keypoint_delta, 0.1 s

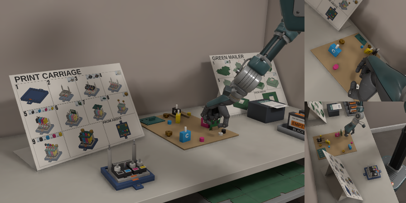R 237 397 1112, 0 100 1, -74 -1 67, 15, tips 17 25 107, 17 68 108, 6 44 74, -10 40 66, -22 39 60. Base. Camera 445, 0 26 97, 100 -1 0

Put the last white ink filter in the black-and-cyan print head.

R524518526497499502503500495t500500500m500500500r500500500l500500500 B500500500
